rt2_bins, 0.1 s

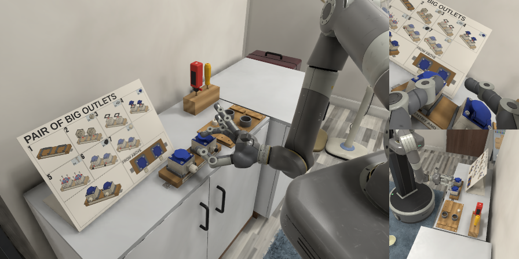R 551 139 129, 67 75 -2, 69 -60 41, 33, tips 0 -29 176, 30 125 157, 0 27 178, -30 122 160. Base. Camera -88 411 674, 76 -29 -58, -36 -93 -1

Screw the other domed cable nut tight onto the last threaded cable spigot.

0 141 123 131 106 123 140 200 128 128 128 128 128 128 128 128 128 128 128 128 128 128 128
